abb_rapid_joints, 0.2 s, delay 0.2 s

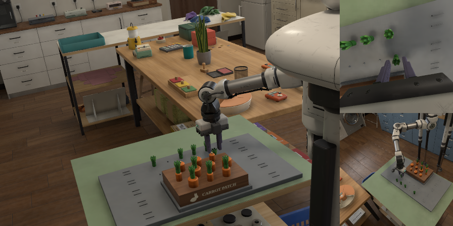R joints 48 97 -104 89 -83 76 49, 800 -53 64, 0 -1 -100, -17 -98 1, 32. Torso joints 674. Base. Camera -287 671 784, 82 -42 -39, -50 -86 -12
MoveAbsJ [48.2,97.1,-104.3,88.8,-82.7,76.1,49.0], vmax, fine, tool0;
g_MoveTo 32.2;
Set_torso [673.6];
Set_base [0.0,0.0,0.0];

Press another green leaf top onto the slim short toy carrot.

MoveAbsJ [47.8,95.5,-105.8,88.4,-84.2,74.5,49.1], vmax, fine, tool0;
g_MoveTo 16.2;
Set_base [0.0,0.2,0.0];
